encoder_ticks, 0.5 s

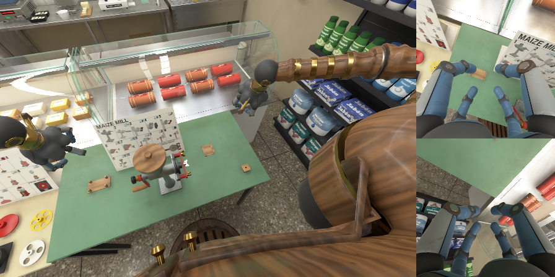R joints 77 99 -104 131 62 -67 71, 608 -410 330, 41 -13 -90, 90 -13 42, 43, tips 0 -31 179, 30 0 179, 0 31 179, -30 0 179. L joints 79 88 -98 131 -120 77 29, 608 413 329, 40 13 -91, 83 -46 31, 66, tips 0 43 179, 43 0 179, 0 -43 179, -43 0 179. Torso joints 467. Base. Camera 103 -24 900, 53 -19 -82, -34 -94 0
2925,3178,864,3538,2751,1287,2860,43,0,-31,179,30,0,179,0,31,179,-30,0,179,2952,3054,936,3533,679,2921,2383,66,0,43,179,43,0,179,0,-43,179,-43,0,179,467,0,0,2048

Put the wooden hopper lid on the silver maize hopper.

done
